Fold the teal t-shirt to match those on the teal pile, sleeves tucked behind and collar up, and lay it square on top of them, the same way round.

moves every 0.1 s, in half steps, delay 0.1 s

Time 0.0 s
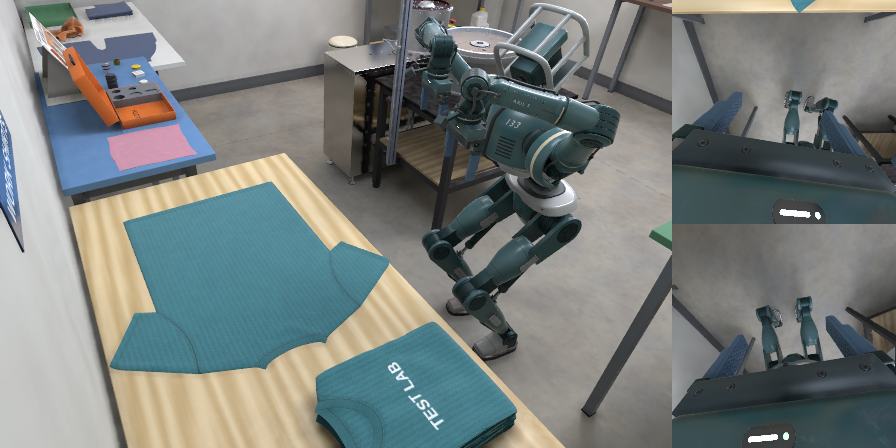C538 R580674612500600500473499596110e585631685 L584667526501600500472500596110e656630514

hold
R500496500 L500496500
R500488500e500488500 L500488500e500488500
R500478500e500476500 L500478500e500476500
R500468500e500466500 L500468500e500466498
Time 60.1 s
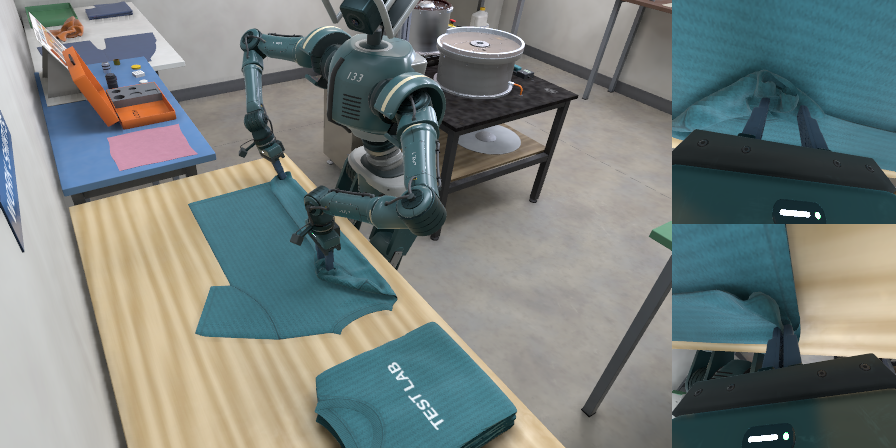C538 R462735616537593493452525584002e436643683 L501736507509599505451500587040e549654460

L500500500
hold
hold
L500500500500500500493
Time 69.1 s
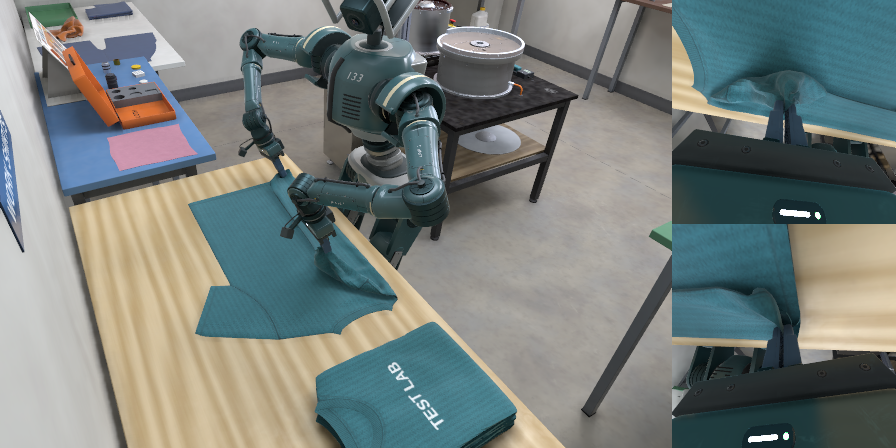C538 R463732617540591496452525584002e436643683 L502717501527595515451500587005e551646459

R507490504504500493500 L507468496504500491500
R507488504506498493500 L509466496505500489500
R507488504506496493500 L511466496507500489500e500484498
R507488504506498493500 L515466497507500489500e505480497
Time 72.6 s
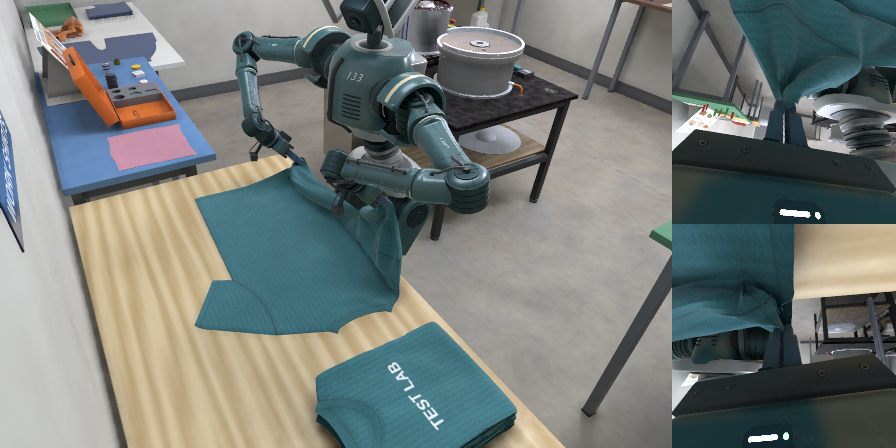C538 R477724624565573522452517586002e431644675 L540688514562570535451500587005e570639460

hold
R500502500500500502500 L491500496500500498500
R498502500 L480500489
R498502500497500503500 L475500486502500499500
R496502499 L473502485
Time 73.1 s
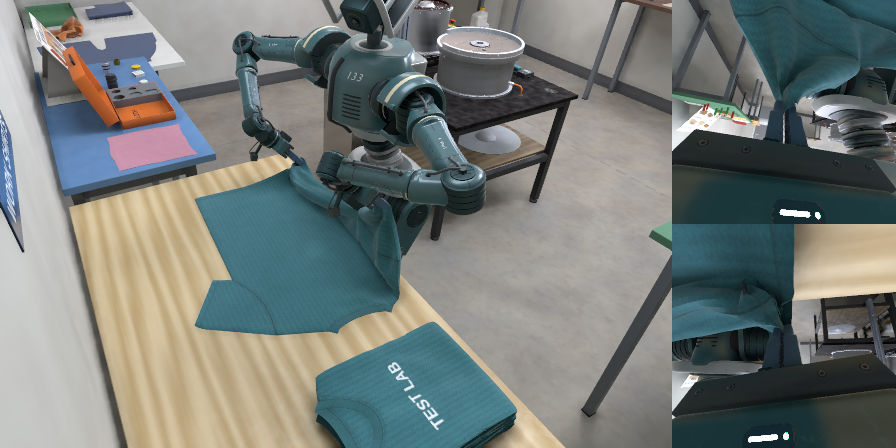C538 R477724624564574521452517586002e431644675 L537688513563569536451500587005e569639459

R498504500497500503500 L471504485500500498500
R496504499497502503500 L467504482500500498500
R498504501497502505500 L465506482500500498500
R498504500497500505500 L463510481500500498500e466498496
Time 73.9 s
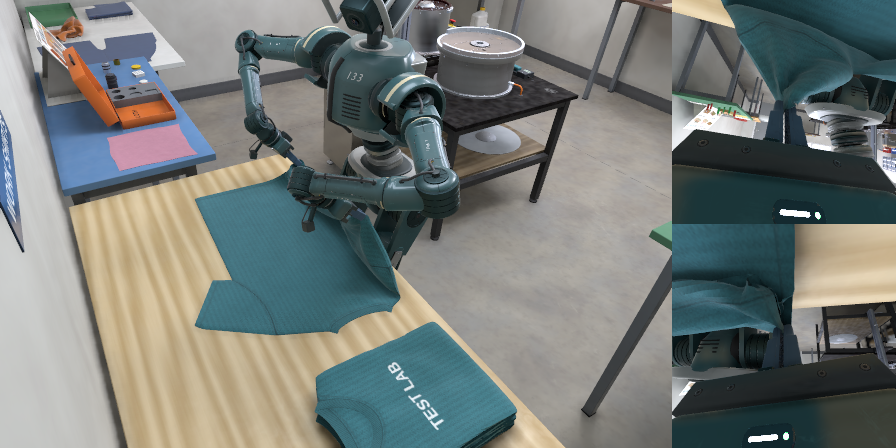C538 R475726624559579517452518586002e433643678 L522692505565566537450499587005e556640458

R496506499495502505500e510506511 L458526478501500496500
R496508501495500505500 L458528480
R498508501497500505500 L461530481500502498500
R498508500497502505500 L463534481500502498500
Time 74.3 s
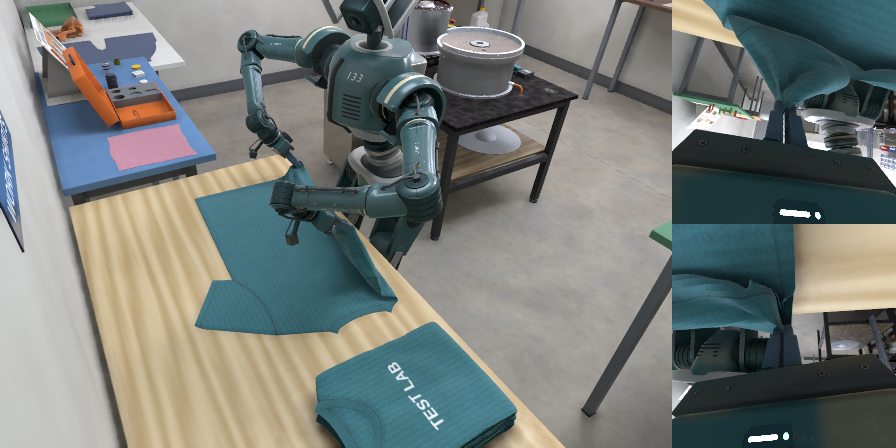C538 R475727624556582513452519585002e434644680 L513698500566565538450500587005e547643458

R498508500495502505500 L463538481503500497500
R498508501494502507500 L465538482e457506508
R498508501496502507500 L469542484500500498500e459502509
R498508501497502505500 L471542485500500498500e458506511
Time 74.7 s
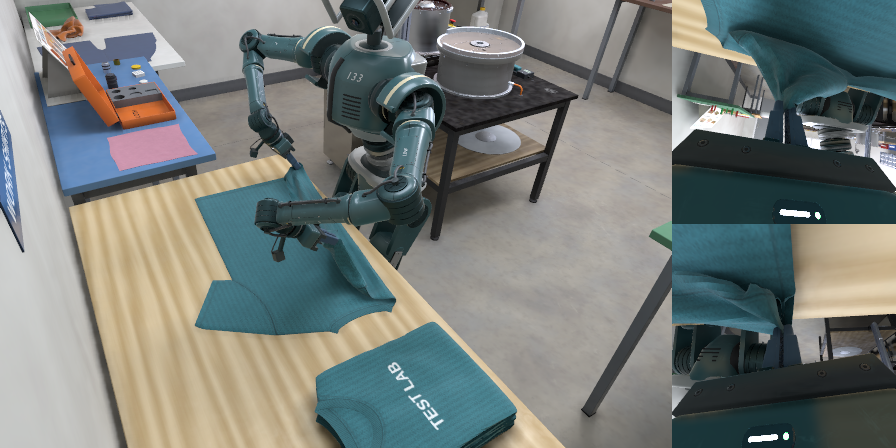C538 R474729624552585510452520586002e436644682 L505706496568562539451500587005e538646460

R498508501497500505500 L473544485
R498508500497500505500 L474544488500500498500
R500508500497502505500 L479544491
R500508502495502505500 L481542492500500498500
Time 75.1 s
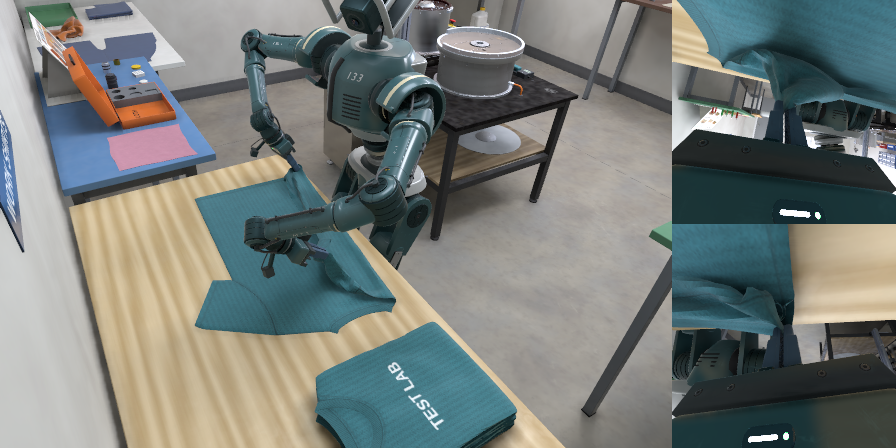C538 R474731624549587507452520585002e437644683 L500715493569560539451500587005e530650463

R500508502497500505500 L483540492500500498500
R500508502497500505500 L487540493500500498500
R498508500497502505500 L489540493502500499500
R498508501497502503500 L491536496
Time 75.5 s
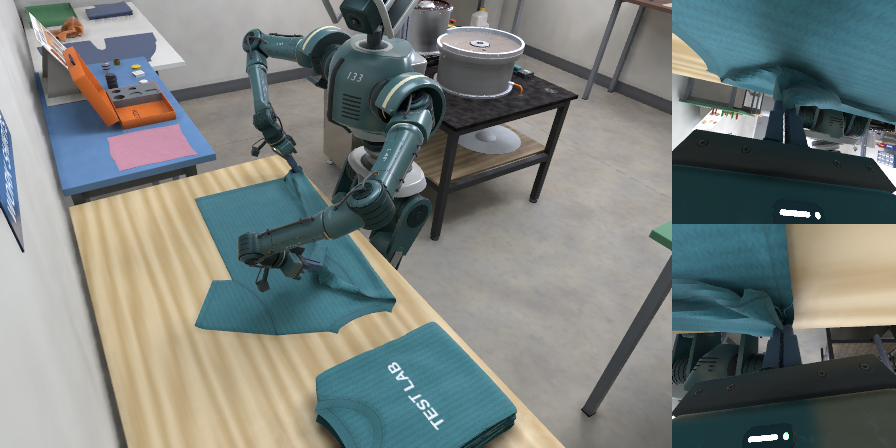C538 R474733625545589504452520585002e438644685 L496724491570559540451500587005e524655466

R500506502497500503500 L492534498500500498500
R500506502497500503500 L494532499
R500506500497502503500 L496528499
R500506500 L498524500500500500500
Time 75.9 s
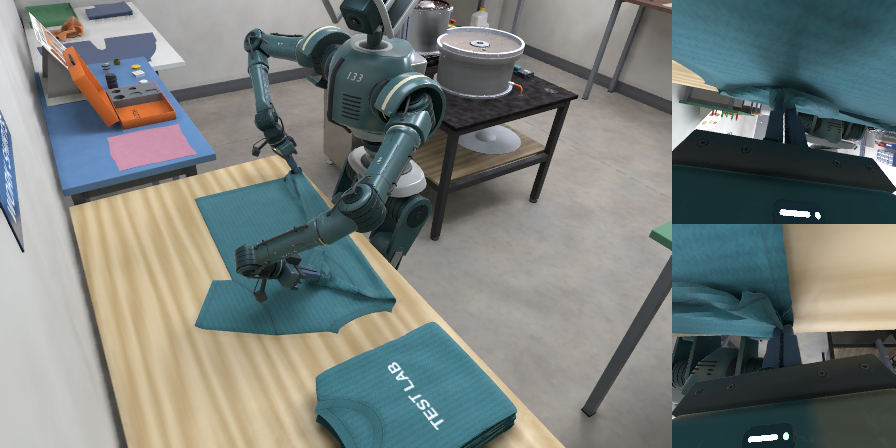C538 R474734625543590502452521585002e439644686 L495731491571558540451500587005e520660470

L498514500
hold
hold
hold
hold
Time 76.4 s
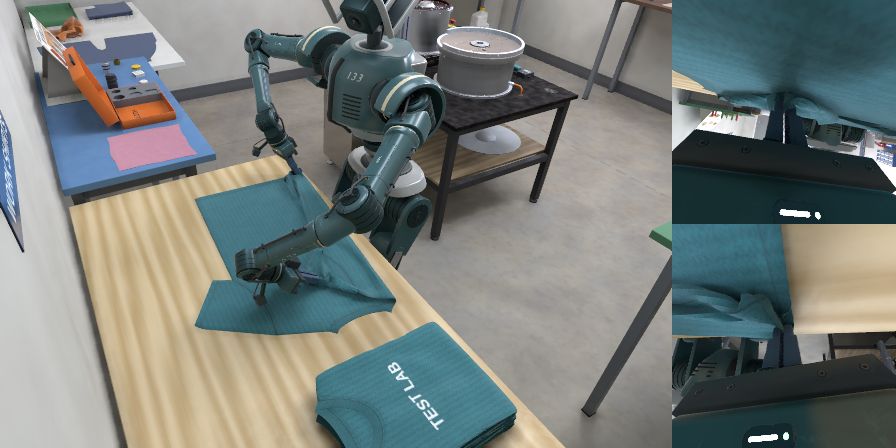C538 R474735625542591502452521585002e439644686 L495734490571557540451500587005e518662471

R500500502500500500514
hold
R500500500
hold
R500498500500500500510 L500502500
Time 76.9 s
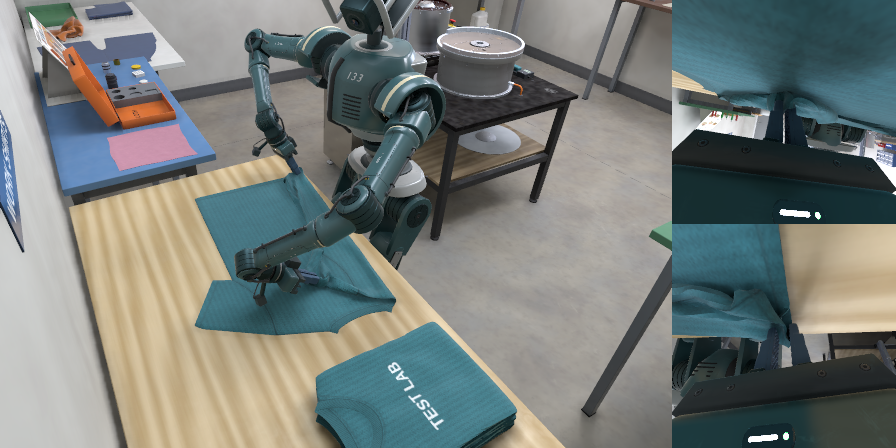C538 R474735625542591502452521585016e439644686 L495734490571558540451500587005e518662471

R500496500
R499490498501500502500
R495486495503500505500
R490482491505500505500
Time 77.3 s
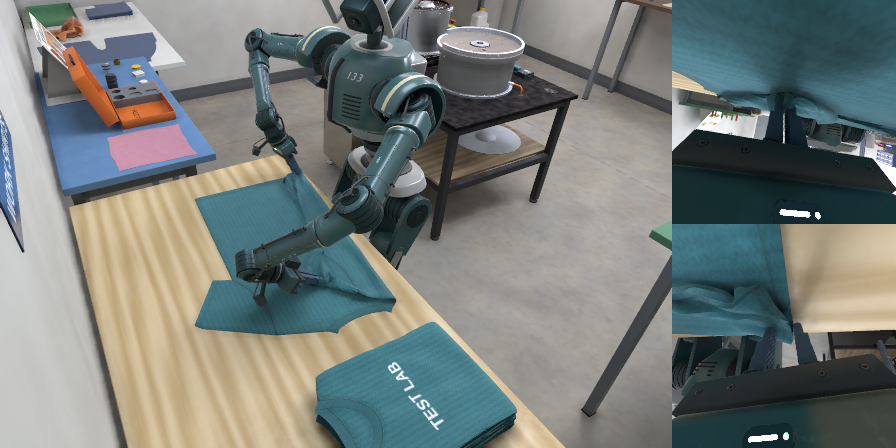C538 R474734625542591502452520585026e439644687 L495734490571558540451500587005e518662471

R486480489505500505500
R485480484506500508500
R482482481508500508500
R478484478508500508500
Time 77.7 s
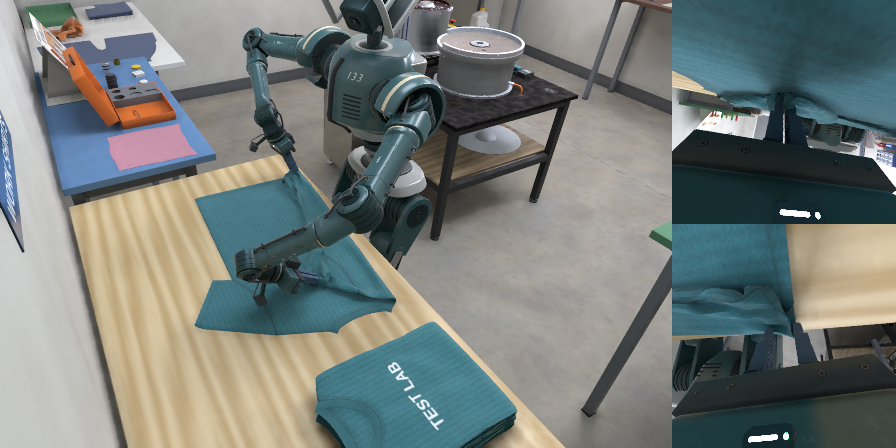C538 R471730622537593506451515586026e437643684 L495734490571558540451500587005e518662471

R477486476508500508500
R477492476508500508500
R477496476508502508500
R479498475506502508500
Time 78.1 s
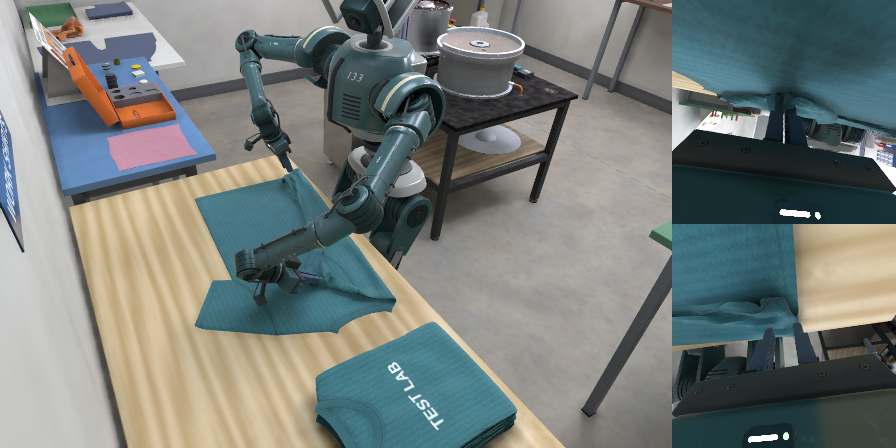C538 R466727618532594512450506587026e432643677 L495734490571558540451500587005e518662471

R480500479504500507500
R487502485
hold
R498500500
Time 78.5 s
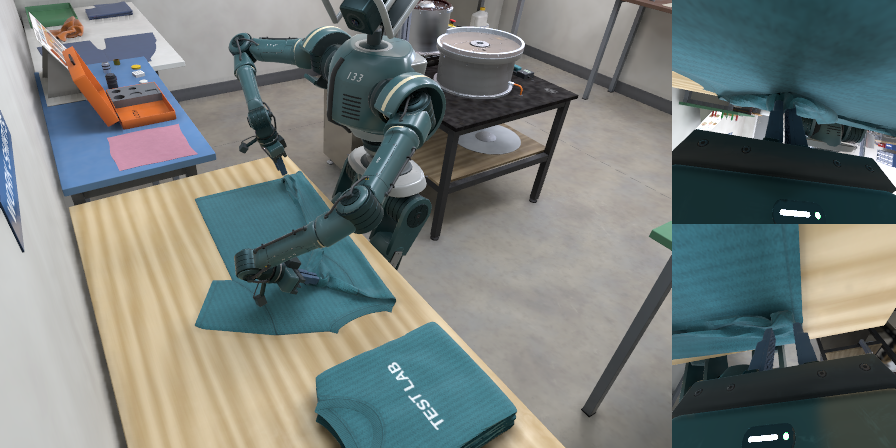C538 R462727613527595515451500587026e428644671 L495734490571558540451500587005e518662471

hold
hold
L506488501
L509474504
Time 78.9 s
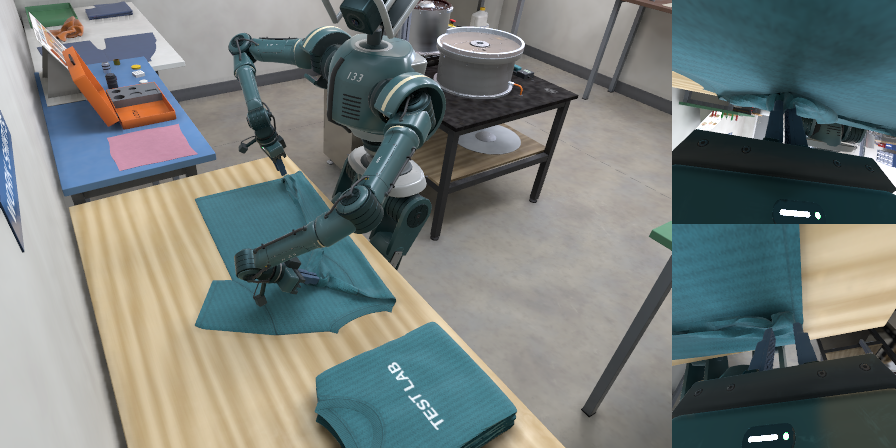C538 R462727613527595515451501587026e428644671 L495734490571558540451500587005e518662471

L511466507500500502500e521472480
L513464507
L517462508498500501500
L521458509498500501500
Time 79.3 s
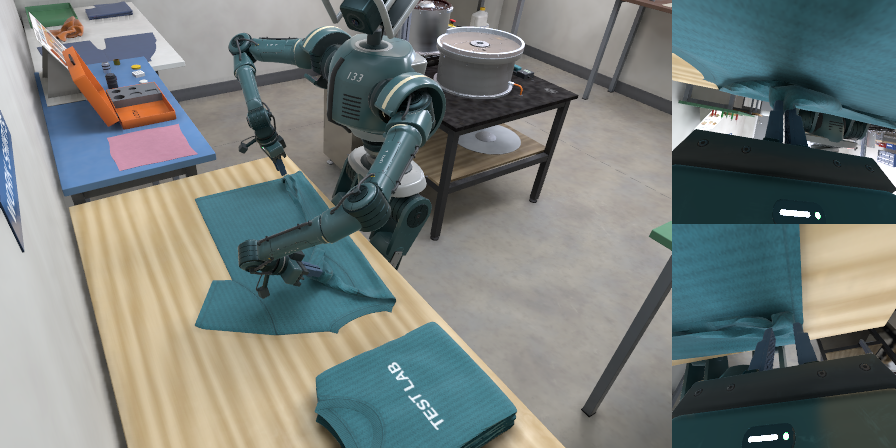C538 R462727613527595515451501587026e428644671 L497728492571558540451500587005e522657468

L522456511500500502500
L523456514500500502500
L527456515499500504500
L531456516
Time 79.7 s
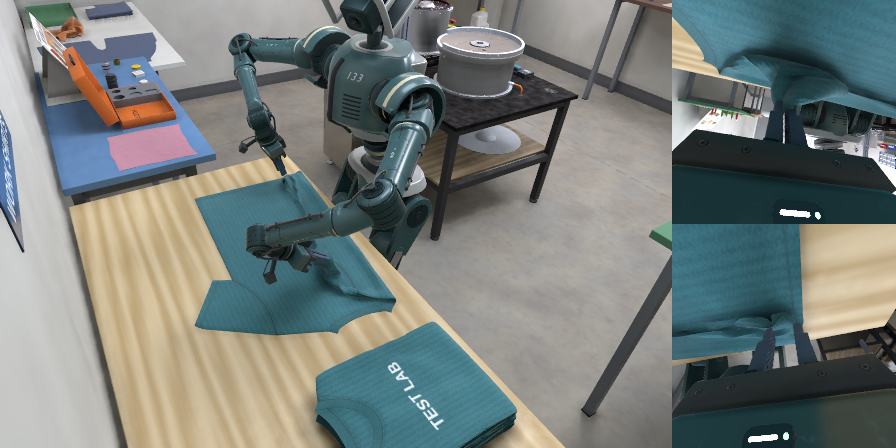C538 R462727613527595515451501587026e428644671 L502718494570560539451500587005e530652463

L533458516500500502500
L535460518498500501500
L536462521498500501500e538472488
L540462522500500502500
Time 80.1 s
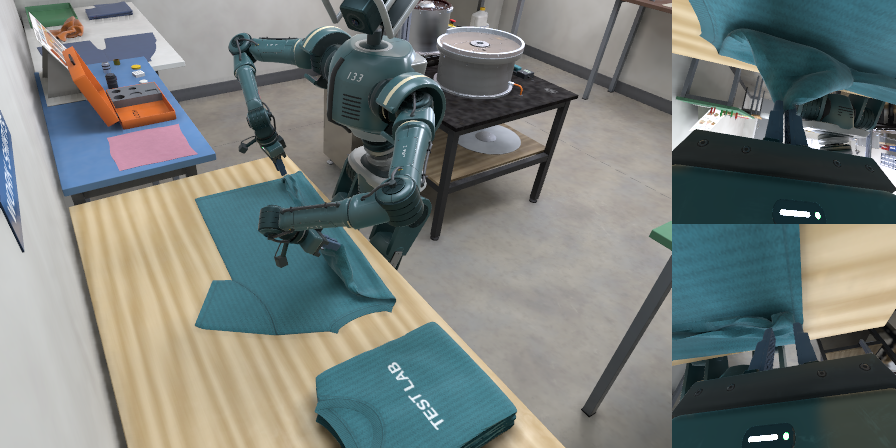C538 R462727613527595515451501587026e428644671 L509709498568562538451500587005e539647460

L542466522500500502500
L544470523499500504500
L544474523
L542478522498500501500
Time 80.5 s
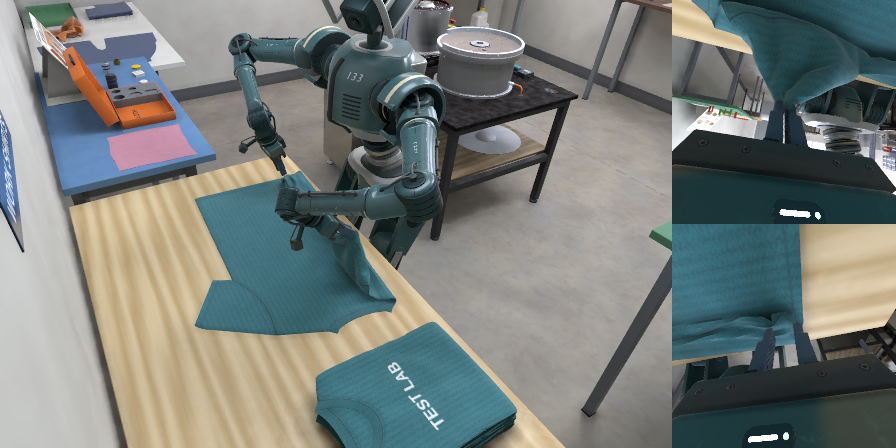C538 R462727613527595515451501587026e428644671 L518702503566565537451500587005e548643458

L542480524498500501500
L542482524500500502500
L542486522500500502500
L541488520
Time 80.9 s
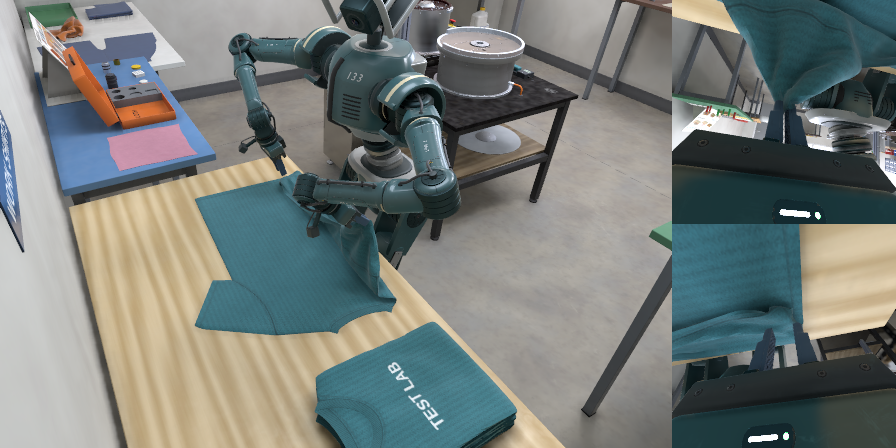C538 R462727613527595515451501587026e428644671 L527697508565566536451500587005e557641458

L539490519500498502500
L534494520
L533496518500500502500
L525496514
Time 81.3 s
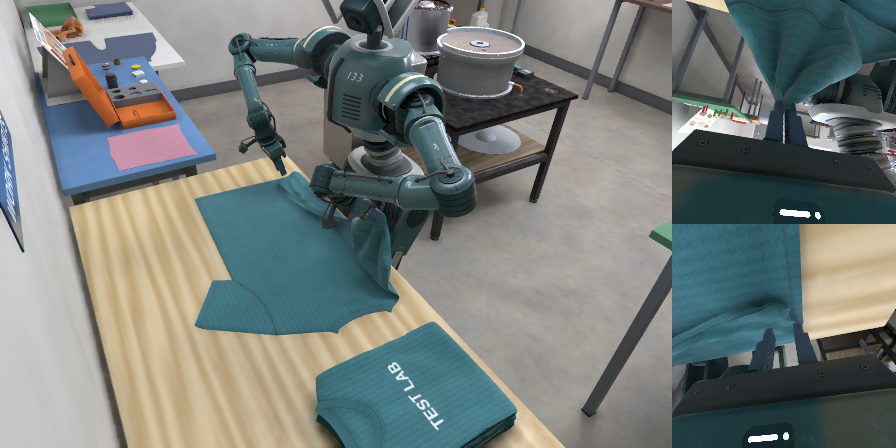C538 R462727613527595515451501587026e428644671 L535695513564568537450500587005e564640459

L505498503500500498500
L485502492
R500500500502500500500 L475506486503500497500
L473506485503500497500
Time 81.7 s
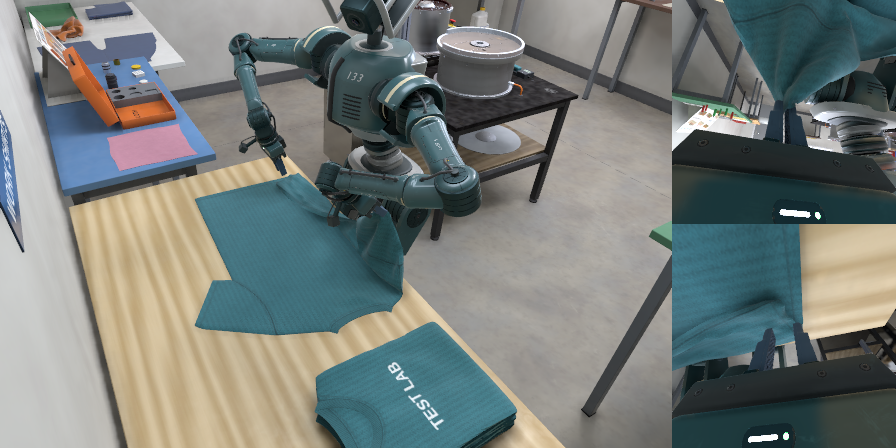C538 R462727613527595515451501587026e428644671 L537695514564568536451500587005e565640459

L471508483501500496500
L467510482501500496500
L465514482503500495500e462500497
L465516482503500495500e464502498
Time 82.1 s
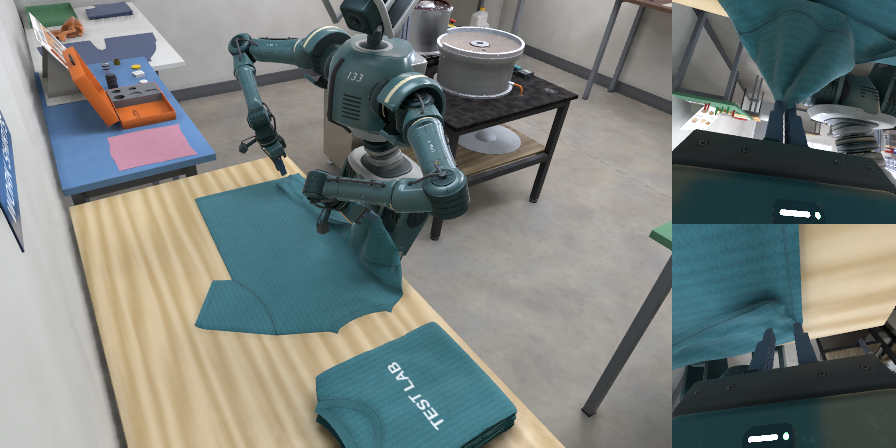C538 R462727613527595516451500587026e428644670 L531697510566565538450500587005e559641458

L465518482503500495500
L465522482503502495500
L465524482501500494500
L467528482501500494500
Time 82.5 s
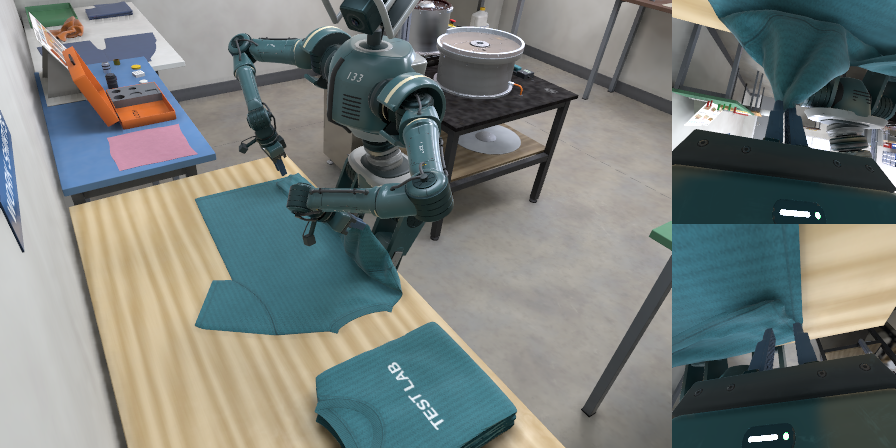C538 R462727613527595516451500587026e428644670 L523701506569561539451500587005e551643458

L469532482503500495500
L469534482503500497500
L471538485503500497500
L472540487503500495500
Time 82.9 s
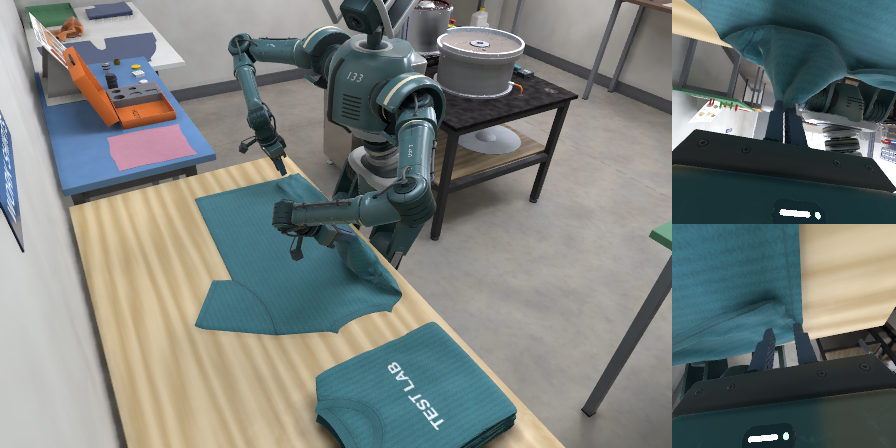C538 R462727613527595516451500587026e428644670 L516707502571557541451500587005e543647459

L476540488503500495500
L478542489503500495500
L482544490503500495500
L483544492
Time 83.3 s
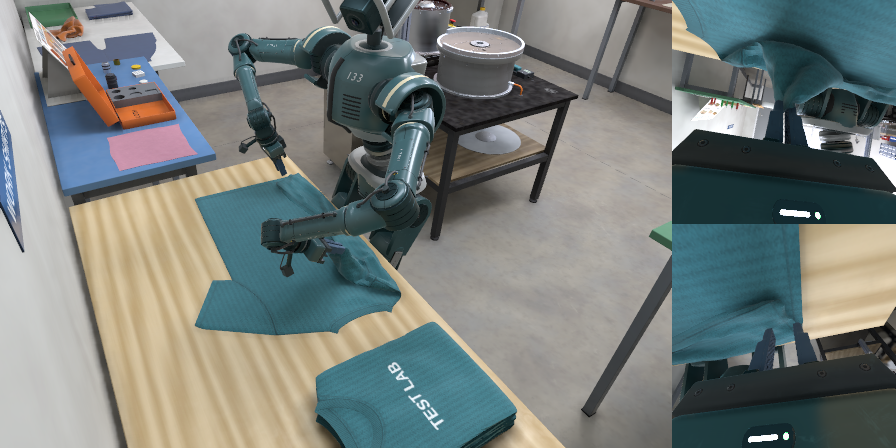C538 R462727613527595516451500587026e428644670 L511716499574553542450500587005e535652462

L485542492501500496500
L487542493501500496500e467520517
L489540495503500497500
L491536496503500497500
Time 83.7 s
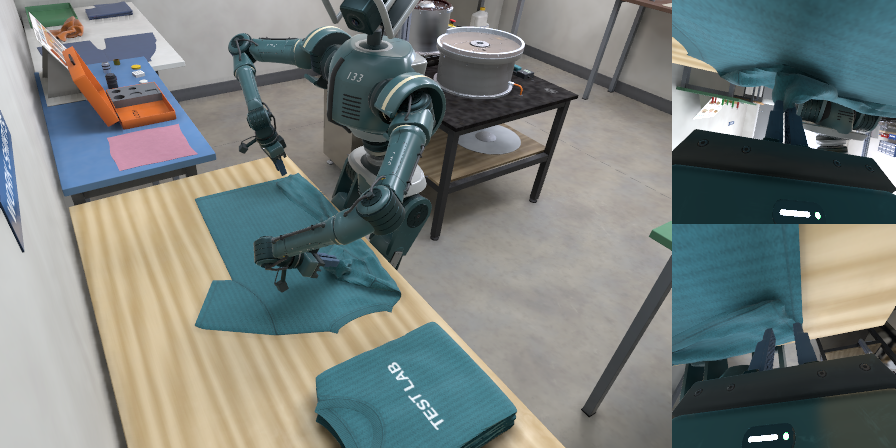C538 R462727613527595516451500587026e428644670 L507726497576549543450500587005e528658465

L493532496
L495528497500502498500
L498518500
L498506500500500500500
